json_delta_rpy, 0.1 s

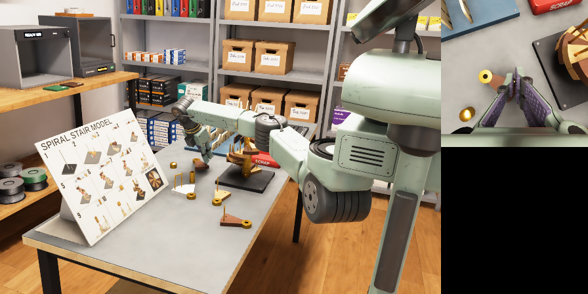R 797 -461 59, -12 -49 -87, -97 24 0, 3. Base. Camera 112 755 604, 43 -84 -34, -88 -47 4

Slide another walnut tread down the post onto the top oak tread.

{"arm": {"position": {"x": -0.6, "y": 0.7, "z": 9.1}, "rotation": {"roll": 0.0, "pitch": -0.1, "yaw": 2.5}, "grip": 0.00}}
